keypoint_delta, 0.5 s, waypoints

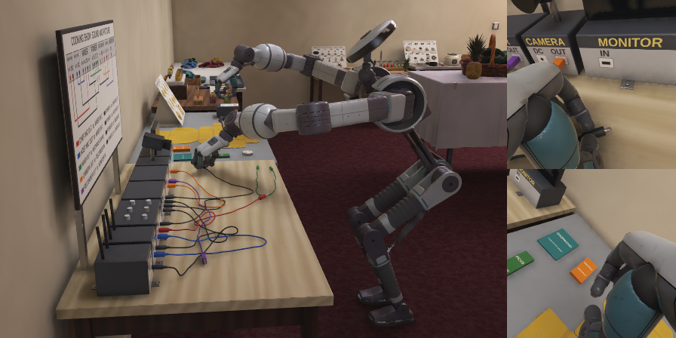R -142 475 2682, 0 100 1, -89 0 -45, 4, tips 24 41 134, 26 76 136, 8 54 93. L -221 689 2181, -22 94 26, 76 0 65, 0, tips 24 -43 133, 28 -67 135, 9 -54 83. Base. Camera 702, 0 30 95, 100 0 0

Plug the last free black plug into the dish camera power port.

R500500500505500502497500498t500500500i500500500m500500499 L500474500501501499501501499t501492496i501507496m500498495 B500500500
